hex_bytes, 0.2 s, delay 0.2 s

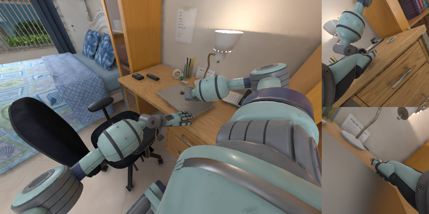R 315 478 591, 40 91 9, 77 -39 50, 0, tips 65 95 80, 23 80 105, 5 84 111, -13 78 106. L 100 483 378, 32 93 19, -80 37 -47, 26, tips 56 -104 74, 26 -140 101, 4 -150 106, -18 -145 97. Camera 1206, 1 65 76, 100 -1 0

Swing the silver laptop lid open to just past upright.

800800800800800800FF68008008008008008008008008008008008007FC813829800800800B99800800800800800800800800800800800800
